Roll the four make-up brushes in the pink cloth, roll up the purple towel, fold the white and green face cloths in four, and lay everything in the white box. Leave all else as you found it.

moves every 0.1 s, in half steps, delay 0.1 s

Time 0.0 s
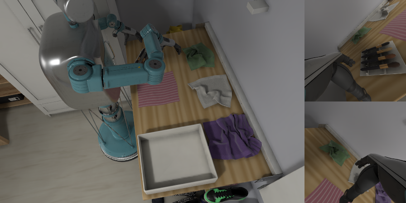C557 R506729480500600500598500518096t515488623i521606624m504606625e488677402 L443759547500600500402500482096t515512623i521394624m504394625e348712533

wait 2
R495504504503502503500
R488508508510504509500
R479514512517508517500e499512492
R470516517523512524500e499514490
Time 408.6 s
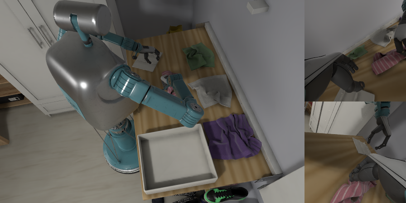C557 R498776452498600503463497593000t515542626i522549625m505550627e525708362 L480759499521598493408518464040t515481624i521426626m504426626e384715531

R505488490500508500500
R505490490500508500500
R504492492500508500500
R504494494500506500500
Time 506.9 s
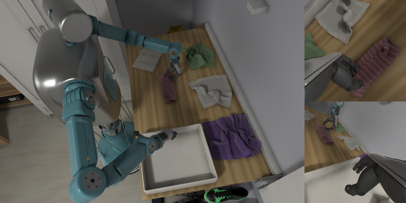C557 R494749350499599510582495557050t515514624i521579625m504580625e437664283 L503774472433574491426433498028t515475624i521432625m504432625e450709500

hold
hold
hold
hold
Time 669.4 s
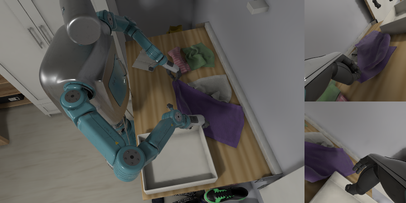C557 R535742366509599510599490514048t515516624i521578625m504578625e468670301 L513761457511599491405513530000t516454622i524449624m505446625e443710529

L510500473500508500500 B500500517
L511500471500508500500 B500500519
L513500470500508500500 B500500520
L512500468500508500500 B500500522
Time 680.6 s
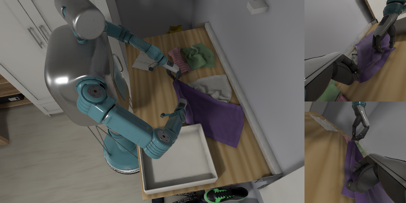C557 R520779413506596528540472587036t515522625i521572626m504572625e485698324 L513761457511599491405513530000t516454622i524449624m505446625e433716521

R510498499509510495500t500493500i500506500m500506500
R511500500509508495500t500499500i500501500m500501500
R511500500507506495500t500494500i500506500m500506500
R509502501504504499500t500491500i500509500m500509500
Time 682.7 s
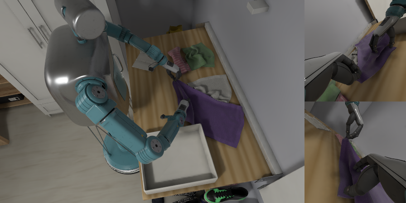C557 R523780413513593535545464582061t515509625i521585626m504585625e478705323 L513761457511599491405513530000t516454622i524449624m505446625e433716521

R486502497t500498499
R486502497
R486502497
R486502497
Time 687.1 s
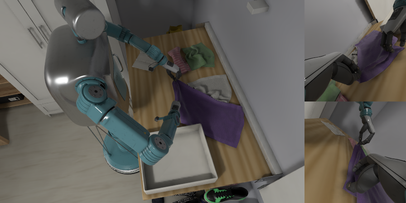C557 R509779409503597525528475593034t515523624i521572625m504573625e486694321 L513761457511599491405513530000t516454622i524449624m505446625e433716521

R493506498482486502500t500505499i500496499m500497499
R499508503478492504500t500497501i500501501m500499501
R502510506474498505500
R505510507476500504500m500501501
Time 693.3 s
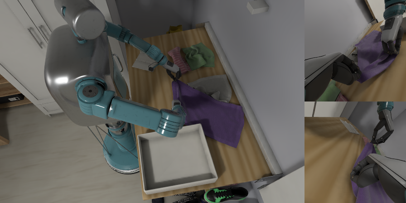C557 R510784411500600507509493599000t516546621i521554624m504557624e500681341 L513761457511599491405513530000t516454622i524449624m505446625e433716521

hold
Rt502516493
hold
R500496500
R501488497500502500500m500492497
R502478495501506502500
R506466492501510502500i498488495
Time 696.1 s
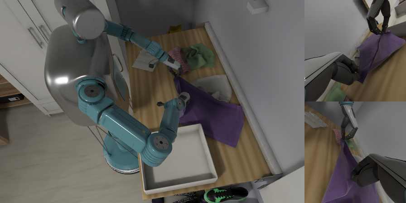C557 R523751404511599510556486582000t516546621i520554624m503557625e488679314 L516750457515599496407515533000t516454622i524449624m505446625e438714521

R525446499495510491500 L514450497506502494500
R527446499497510491500e508472499 L515450499504502492500
R525446499497508491500 L516448498504502492500
R525446498499508490500 L517448500503500490500
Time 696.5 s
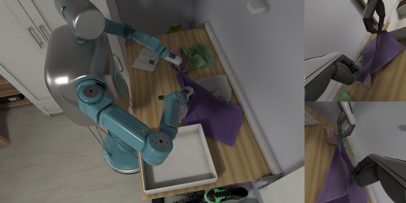C557 R529740404518598507560484578000t516546621i520554624m503557625e489674314 L519740457520598499408519535000t516454622i524449624m505446625e442711521

R523446498500508489500 L519446500505500490500
R523444498502508487500 L519446500504500488500
R521444499503506486500 L519446500503500486500
R523444498505506485500 L521446499501500485500e518484502
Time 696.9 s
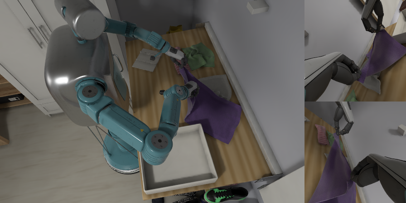C557 R535727403528596507563476574000t515546621i520554624m503557625e489671313 L524727457530596502410527535000t516454622i524449624m505446625e446709521

R520446497507506485500 L523444500502500482500m500508496
R520446497507506483500 L524442502502500482500
R520448497507504483500 L523444500502500482500
R516456498507502485500 L520454501501500485500
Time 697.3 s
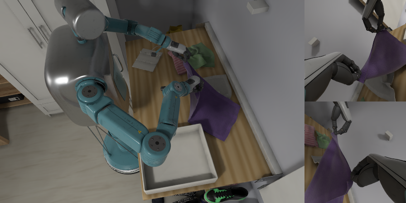C557 R539715403539591511562465571000t515546621i520554624m503557625e488669310 L529715457541591503414537536000t516454622i524449624m504446625e450706521

R512468498507502489500 L515468501500500489500
R506484498 L508482499500500494500
hold
hold
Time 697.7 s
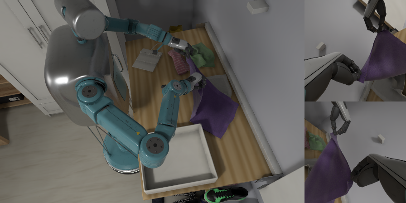C557 R541712403543590512561462569000t515546621i520554624m503557625e487669309 L531712457545589503416541536000t516454622i524449624m504446625e451705521

L498500501
hold
hold
hold
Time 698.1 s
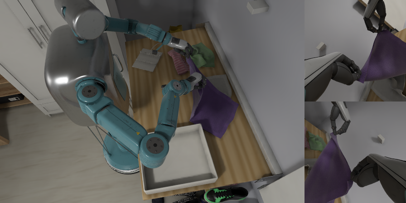C557 R541712403542590512561462569000t515546621i520554624m503557625e487669309 L531712457545589503416541536000t516454622i524449624m504446625e451705521

hold
hold
hold
hold
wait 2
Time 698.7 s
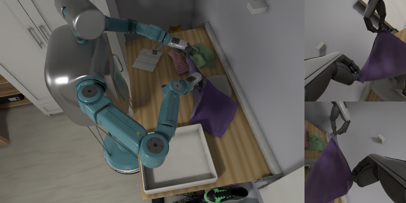C557 R540712403542590512561462569000t515546621i520554624m503557625e487669309 L531712457545589503416541536000t516454622i524449624m504446625e451705521

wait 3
R500494500 L500496500
R498484501e496500499 L500486500e495494493
R498474501e492498501 L500474500e492486488
R498464501499500498500e490490501 L500464500e489474487
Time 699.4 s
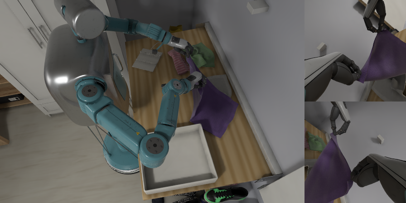C557 R540709403542590512561462569000t515546621i520554624m503557625e486668309 L531709457545589503416541536000t516454622i524449624m504446625e450704520

R500456500e490480501 L498456501e492466488
R502448499e490474501 L500446500e495462487
R502446499e490472501 L500446500e498460488
R500448500e492470501 L500450500e497460491
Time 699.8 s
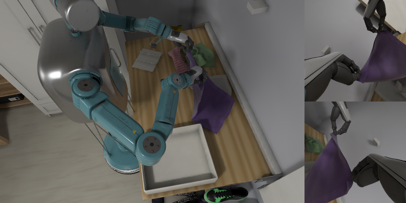C557 R540699403543589512561461570000t515546621i520554624m503557625e484663310 L531698457545589503416541536000t516454622i524449624m504446625e449696517

R500454500e492470503 L500454500e495460493
R500458500e492470503 L500456500e495462493
R500460500e492470503 L500458500e494462494
R500458500e494468502 L500458500e494462494
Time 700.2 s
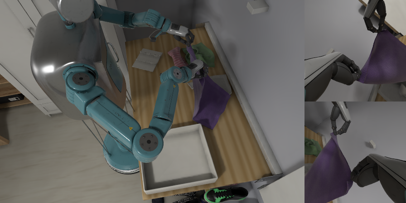C557 R540688403543589512561461569000t515546621i520554624m503557625e483657310 L531688457545589503416541536000t516454622i524449624m504446625e448688516

R500460500e494468502 L500460500e494462494
R500458500e494468502 L500458500e496462495
R500460500e494470502 L500460500e496462495
R500458500e494470502 L500458500e496462495
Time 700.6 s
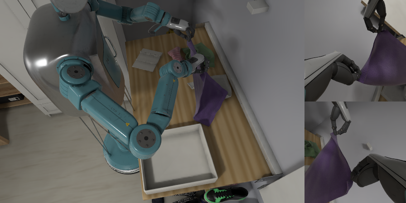C557 R540680403543589512561461569000t515546621i520554624m503557625e482650311 L531680457545589503416541536000t516454622i524449624m504446625e447680514

R500458500e494470502 L500458500e496462495
R500456500e494468502 L500458500e496462495
R500460500e494470502 L500460500e495462493
R500460500e495470504 L500458500e495462493
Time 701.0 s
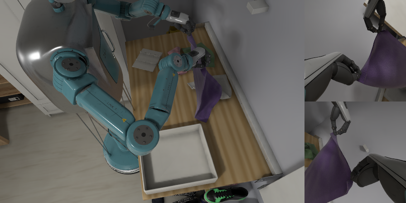C557 R540672403543589512561461569000t515546621i520554624m503557625e481644311 L531672457545589503416541536000t516454622i524449624m504446625e446672513

R500458500e495470504 L500458500e495462493
R500456500e495470504 L500458500e495462493
R500460500e493474505 L500458500e495462493
R500466500e493476505 L500464500e493464492
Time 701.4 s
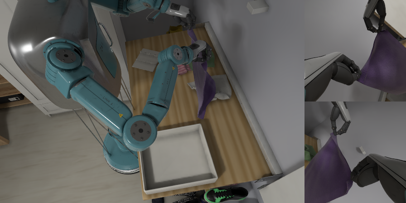C557 R540662403543589512561461569000t515546621i520554624m503557625e479638312 L531662457545589503416541536000t516454622i524449624m504446625e446664512

R500474500e491484505 L500476500e491474493
R500486500e493500505 L500488500e493488492
Re497508503 Le498500494
hold
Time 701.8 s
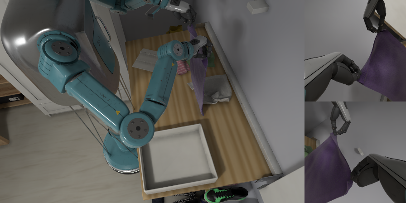C557 R540660403543589512561461569000t515546621i520554624m503557625e478637313 L531660457545589503416541536000t516454622i524449624m504446625e444661510

hold
hold
hold
hold
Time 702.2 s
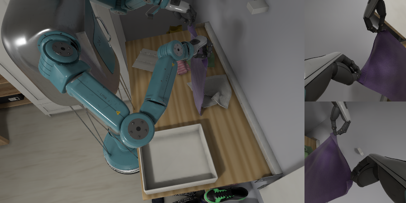C557 R540660403543589512561461569000t515546621i520554624m503557625e478637313 L531660457545589503416541536000t516454622i524449624m504446625e444661510

hold
hold
hold
hold
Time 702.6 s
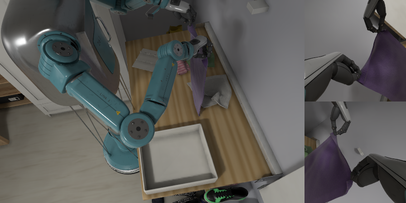C557 R540660403543589512561461569000t515546621i520554624m503557625e478637313 L531660457545589503416541536000t516454622i524449624m504446625e444661510

hold
hold
hold
hold
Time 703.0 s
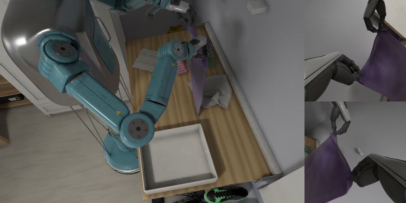C557 R540660403543589512561461569000t515546621i520554624m503557625e478637313 L531660457545589503416541536000t516454622i524449624m504446625e444661510

hold
hold
hold
hold
hold
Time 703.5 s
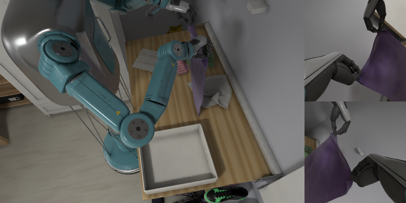C557 R540660403543589512561461569000t515546621i520554624m503557625e478637313 L531660457545589503416541536000t516454622i524449624m504446625e444661510

hold
R510494499 L509494501
R521490499 L520490501
R533486499502500499500 L532486501501500497500
R542486498501500497500 L541486502501500496500
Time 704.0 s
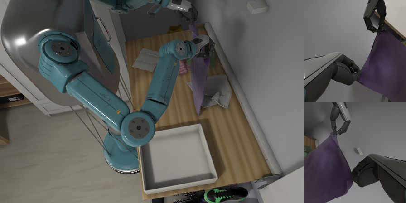C557 R544658403543589512561461569000t515546621i520554624m503557625e479636314 L535658457545589504416541536000t516454622i524449624m504446625e447659509

R545488496 L544488503
R546490498501500497500 L544490503501500497500
R544494499501502497500 L544494503501500497500
R545496501 L544496505
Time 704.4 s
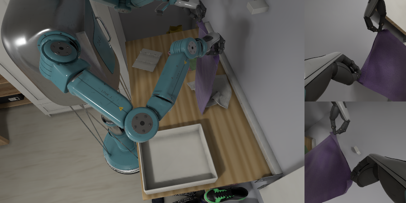C557 R554656403545589513560460569000t515547621i520554624m503557625e482634317 L544656458547588504417542536000t516454622i524449624m504446625e452656507

R544498503499500498500 L545498507499500498500
R544500505 L545500507
R550506508 L548506508
R552512509 L550512508
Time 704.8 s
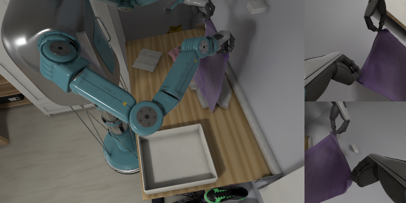C557 R563656404545588513560460569000t515547621i520554624m503557625e486633322 L554656459547588504417543536000t516454622i524449624m504446625e456653505

R547518507 L545518507
R538524505 L539522507
R520528503 L520526503
R503530501 L503532501
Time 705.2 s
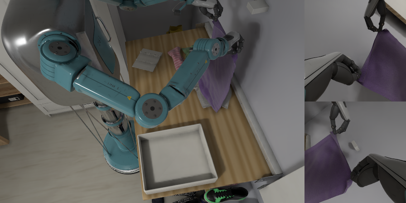C557 R572661405545588513560459569000t515547621i520554624m503557625e488634327 L562661461547588504417543536000t516454622i524449624m504446625e459651502

R487536498501500502500 L487538498501500502500
R477542495499500504500 L478542497499500504500
R475542494499500504500 L475542496499500504500
R475540494498500505500 L475540496499500504500
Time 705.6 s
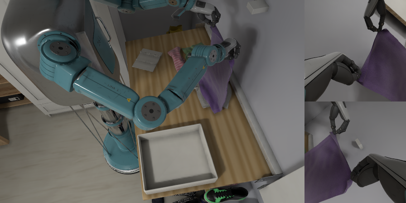C557 R567670404543589512561461569000t515547621i520554624m503557625e486638326 L557670460545589503416541536000t516454622i524449624m504446625e455656502

R473536495498500507500 L473536495500500506500
R471534496498500507500 L471534496498500507500
R470534494498500507500 L469532496498500507500
R468530494500500506500 L468532494498500507500
